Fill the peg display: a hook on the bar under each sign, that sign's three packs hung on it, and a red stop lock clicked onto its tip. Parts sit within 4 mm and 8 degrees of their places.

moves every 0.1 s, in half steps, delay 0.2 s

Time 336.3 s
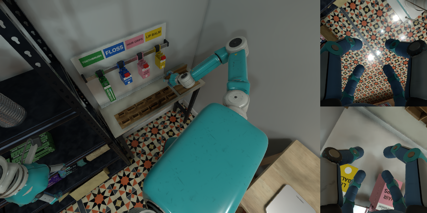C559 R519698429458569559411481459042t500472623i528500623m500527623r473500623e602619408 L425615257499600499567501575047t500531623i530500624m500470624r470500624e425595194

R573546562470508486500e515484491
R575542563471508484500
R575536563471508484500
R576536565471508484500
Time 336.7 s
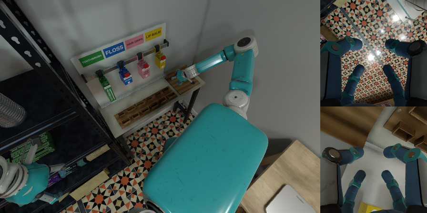C559 R534708441468583546407482467042t500472623i528500623m500527623r473500623e606617406 L425615257499600499567501575047t500531623i530500624m500470624r470500624e425595194

R576536565471508484500e488520508
R576538562470508483500
R575540560470510483500
R564542554470510483500
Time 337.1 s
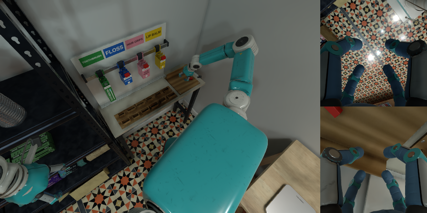C559 R551716455480594529404487477042t500472623i528500623m500527623r473500623e604618407 L425615257499600499567501575047t500531623i530500624m500470624r470500624e425595194

R556544548473508483500
R538540533477508484500
R520534519482506488500
R508520509491504492500
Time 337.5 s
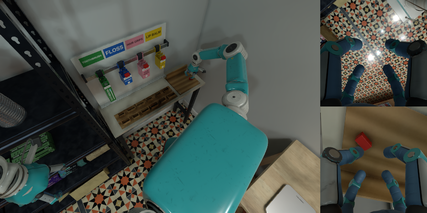C559 R566726467494599509401495486042t500472623i528500623m500527623r473500623e597630410 L425615257499600499567501575047t500531623i530500624m500470624r470500624e425595194

hold
hold
hold
R503504500500508500500
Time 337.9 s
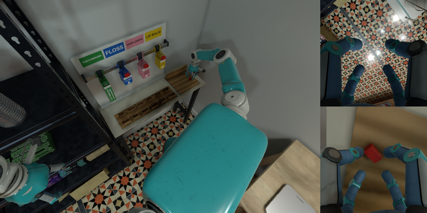C559 R569731469500600500401500489042t500472623i528500623m500527623r473500623e589640411 L425615258499600499567501575047t500531623i530500624m500470624r470500624e425595194

R502512501500514500500
R500518500500514500500
R500520500500512500500
R501520498
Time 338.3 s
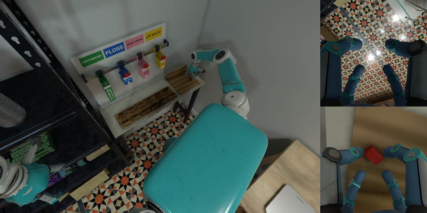C559 R569733469500600500400500496042t500472623i528500623m500527623r473500623e588642411 L425615258499600499567501575047t500531623i530500624m500470624r470500624e425595194

R501518498
R501510498
hold
hold
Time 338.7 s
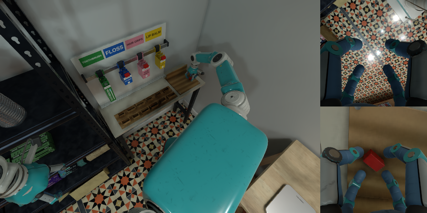C559 R569737469500600500400500500042t500472623i528500623m500527623r473500623e587645411 L425615257499600499567501575047t500531623i530500624m500470624r470500624e425595194

hold
Rt500508500i492500500m500493500r508500500
Rt500512500i489500500m500489500r512500500
Rt500512500i489500500m500489500r512500500
Rt500511500i488500500m500488500r511500500
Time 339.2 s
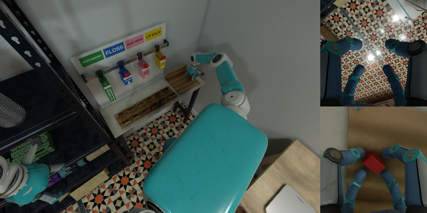C559 R569738469500600500400500500031t500478623i523500623m500523623r478500623e587646411 L425615258499600499567501575047t500531623i530500624m500470624r470500624e425595194

Rt500507496i490500495m500489494r510500494
Rt500522484i473500479m500467476r528500478
Rt500533471i462500460m500456455r538500459
Rt500534470i462500459m500455453r538500459
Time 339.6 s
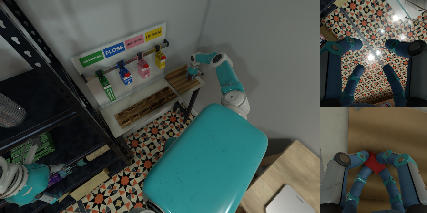C559 R569738469500600500400500500024t500482623i514500621m500520623r488500621e587646411 L425615257499600499567501575047t500531623i530500624m500470624r470500624e425595194

Rt500534470i462500461m500455453
Rr537500461
Rt500533471m500455452
hold
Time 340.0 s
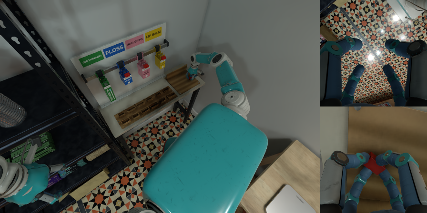C559 R569738469500600500400500500023t500483622i513500620m500519622r489500620e587646411 L425615257499600499567501575047t500531623i530500624m500470624r470500624e425595194

hold
R500480500
R498462499502500501500
R484458487506498505500e525444505
R463460473512494507500e529434503
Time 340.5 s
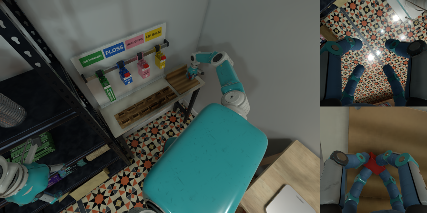C559 R569734469500600500400500500023t500483621i513500620m500519622r489500620e588642411 L425615258499600499567501575047t500531623i530500624m500470624r470500624e425595194

R443458459518492509500e530426498 Le501500498
R428454449523492513500i463500463m500455451r537500462e525426495
R420452443523490516500
R420452440523488516500
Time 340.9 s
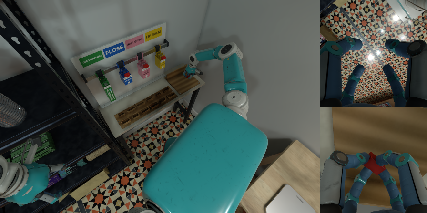C559 R559727463494599511400494495023t500483621i513500620m500519622r489500620e593631411 L425615258499600499567501575047t500531623i530500624m500470624r470500624e425595194

R419454442524490515500
R417454443526490513500
R416454442527490514500
R417456443527490514500i463501463m500455450r537501463
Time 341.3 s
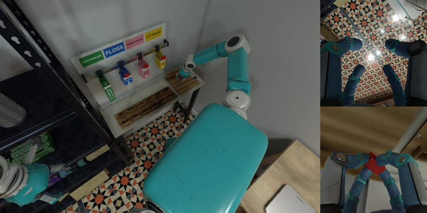C559 R540717451481594527402485485023t500483621i513500620m500519622r489500620e596618410 L425615257499600499567501575047t500531623i530500624m500470624r470500624e425595194

R416454445527492514500
R413454445527492514500e467504506
R415456446528490513500
R414456443528490513500
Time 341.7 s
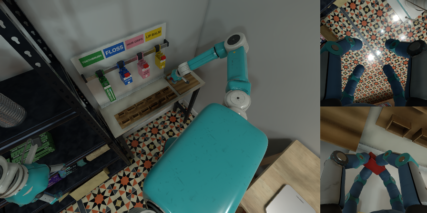C559 R521708439470585543406479474023t500483621i513500620m500519622r489500620e594616410 L425615257499600499567501575047t500531623i530500624m500470624r470500624e425595194

R416456445528492513500i463501464m500455449r537501464
R416456445527492511500
R416458442528492510500e412508501
R416460442528494510500
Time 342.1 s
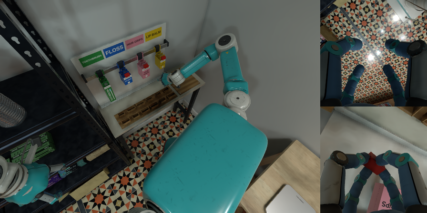C559 R502698427460571557410478464023t500483621i513500620m500519622r489500620e583618411 L425615258499600499567501575047t500531623i530500624m500470624r470500624e425595194

R414460443528494510500
R414462443526494509500t500534471i463501465m500456449r536501465
R414462443526494509500e402512475
R414462443526496509500e401510466
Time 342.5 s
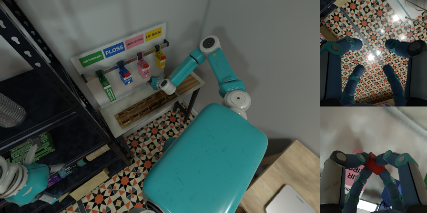C559 R481689414451553569413481454023t500483621i513500620m500519622r488500620e558622409 L425615258499600499567501575047t500531623i530500624m500470624r470500624e425595194

R413462442526496509500e399506457
R413464442526496509500
R414464443528496507500
R416466442528496507500t500534470i463501465r536501466
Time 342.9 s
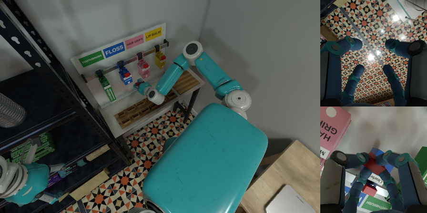C559 R464681403447538576416484449023t500483621i513500620m500519622r488500620e542623403 L425614258499600499567501575047t500531623i530500624m500470624r470500624e425595194

R414462441529496508500e419506429
R414462443529498508500i463501465m500456448r536501466
R418464446529498508500i463501465r536501466
R424462448529498508500i463501466r536501466
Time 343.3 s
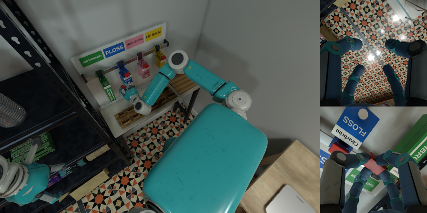C559 R442673389443516581418492444023t500483621i513500620m500519622r488500620e519626385 L425615257499600499567501575047t500531623i530500624m500470624r470500624e425596195

R443474459523498506500i463501466r536501466
R460480473516498505500i463501466r536501467
R480490486509500502500i463501466r536501467
Ri463501466r536501467
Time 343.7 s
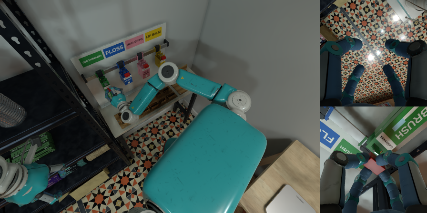C559 R430667381442500582418498442023t500483621i513500620m500519622r488500620e511628374 L425615257499600499567501575047t500531623i530500624m500470624r470500624e425596195

Ri463501466r536501467
R503496500i464501466m500456447r536501467
R502498501i464501466r536501467
R496500512i464501466r536501467
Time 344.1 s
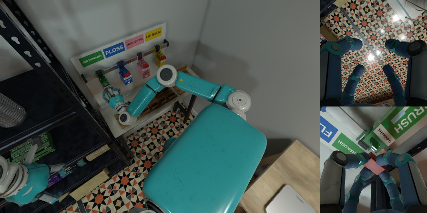C559 R428667380442498582418499442023t500483621i513500620m500519622r488500620e509629371 L425615258499600499567501575047t500531623i530500624m500470624r470500624e425596195

R491504524500502500500i464502466r536502467
R491504526i464502467r536502468
R491502524498502499500t500534469i464502467r536502468
R491500521i464502467r536502468
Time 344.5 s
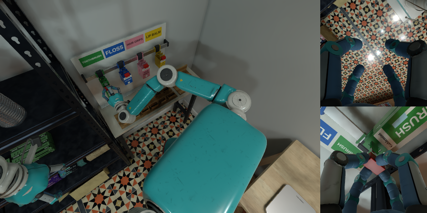C559 R427667384443498582418499443023t500483621i513500620m500519622r488500620e509630372 L425615258499600499567501575047t500531623i530500624m500470624r470500624e425596195

R490498515i464502467r536502467
R490496515i464502467r536502467
R490496515i464502467m500456446r536502467
R489496517i464502467r536502467
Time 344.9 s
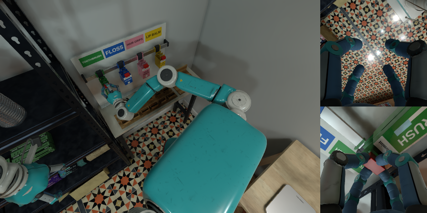C559 R424668388444498583417499444023t500483621i513500620m500519622r488500620e510632372 L425615257499600499567501575047t500531623i530500624m500470624r470500624e425596195

R489496517i464502467r535502468
R485496524i464502468r535502469
R483496530i464502468r535502469
R486496527t500534472i462500459m500456457r538500458
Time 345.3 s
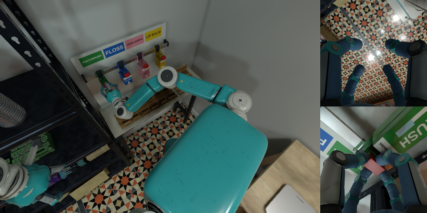C559 R423668389443499582418499443022t500483621i513500620m500518621r489500620e510632372 L425614257499600500567501575047t500531623i530500624m500470624r470500624e425596195

R489496520
R496496512
R502496504
R504496498
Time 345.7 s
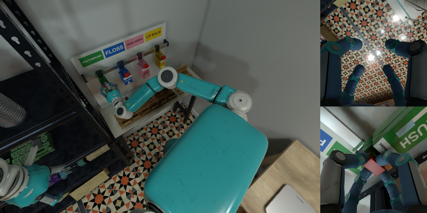C559 R423668390443499582418499443023t500483621i513500619m500519621r489500619e510633372 L425614257499600500567501575047t500531623i530500624m500470624r470500624e425596195

R505496497e497496497
R505498497e497492495
Re497500497
Le501500498
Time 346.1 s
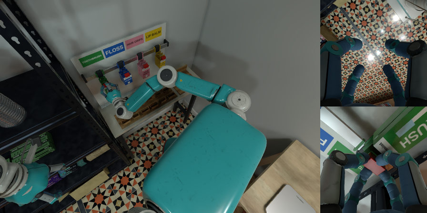C559 R423668389444498583417499444023t500483621i513500620m500519621r489500620e510631372 L425615258499600499567501575047t500531623i530500624m500470624r470500624e425596195

hold
hold
Rt500533473i462500460m500456455
R501496498
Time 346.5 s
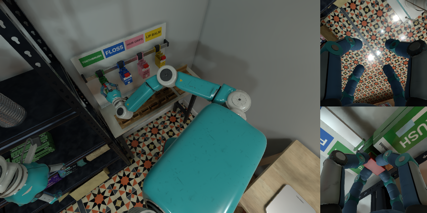C559 R423668389444498583417499444023t500483621i513500620m500519621r489500620e510631372 L425615258499600499567501575047t500531623i530500624m500470624r470500624e425596195

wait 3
Rt500530478i465500467m500459463r535500466
Rt500514493i482500489m500479489r518500489
R503498497t500499500i500500501m500500501r500500501
Rt500498500i501500500m500501500r499500500
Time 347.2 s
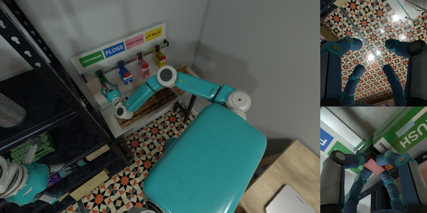C559 R423668389444499583417499443023t500483621i513500620m500519621r489500620e510631372 L425615257499600499567501575047t500531623i530500624m500470624r470500624e425596195

Rt500497500i502500500m500502500r498500500
Rt500497499i503500499m500503499r497500499
Rt500494501i509500501m500505500r489500501
Ri510500502m500506501r487500502
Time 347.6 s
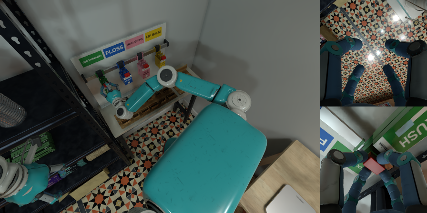C559 R423668389444499583417499444029t500479621i516500621m500522622r486500621e509631372 L425615257499600499567501575047t500531623i530500624m500470624r470500624e425596195

Ri509500502m500504501r490500502
Rt500498501
Ri503500501
Rr499500501
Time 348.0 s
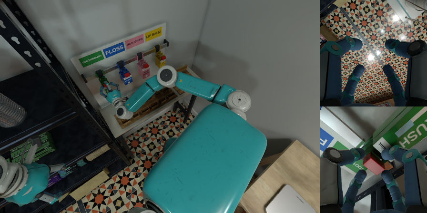C559 R423668389444499583417499444040t500474622i526500622m500527623r474500622e509631372 L425615258499600499567501575047t500531623i530500624m500470624r470500624e425596195

Rt500499500
Rr499500500
hold
R504496498
R511496486
R521496471
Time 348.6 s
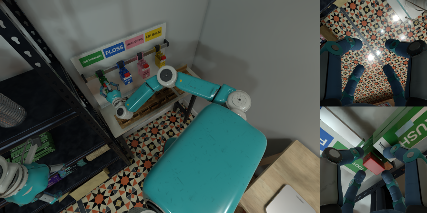C559 R423668389444499583417499444041t500472623i527500623m500527623r473500623e509631372 L425615258499600499567501575047t500531623i530500624m500470624r470500624e425596195

R532490454
R541480443
R539480449
R529484461e495484491
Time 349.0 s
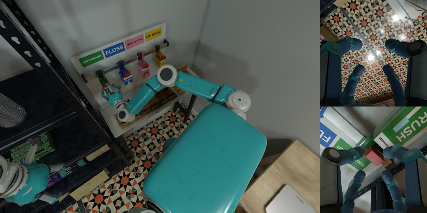C559 R427667383443499582418499443042t500472623i527500623m500527623r472500623e510630372 L425615258499600499567501575047t500531623i530500624m500470624r470500624e425596195

R516488477
hold
hold
hold
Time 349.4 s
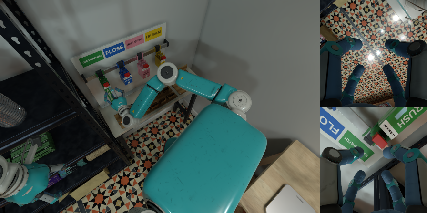C559 R433664375444499583417499443042t500472623i527500623m500527623r472500623e509626371 L425615257499600499567501575047t500531623i530500624m500470624r470500624e425596195

hold
hold
hold
hold
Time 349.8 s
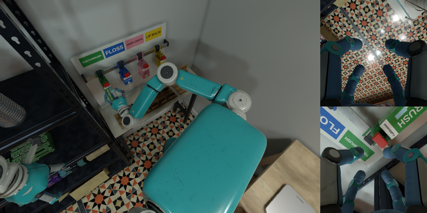C559 R433664375444499583417499444042t500472623i527500623m500527623r472500623e509626371 L425615258499600499567501575047t500531623i530500624m500470624r470500624e425596195

hold
hold
hold
hold
